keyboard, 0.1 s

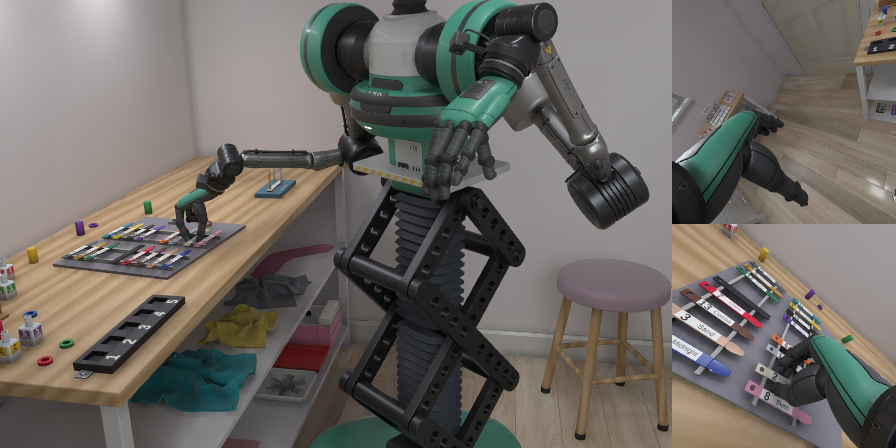R -368 549 1622, -3 100 1, -94 -3 34, 11, tips 15 32 125, 24 57 126, 6 59 126, -10 40 66, -21 39 59. L 158 243 916, 0 100 0, 79 0 62, 96, tips 15 12 123, 21 -106 124, 4 -106 125, -13 -107 122, -28 -104 102. Base. Camera 576, -1 31 95, 100 4 0

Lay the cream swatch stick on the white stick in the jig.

R> x11 thumb 0 4 -2 index -1 -1 -1 middle 0 -2 -1
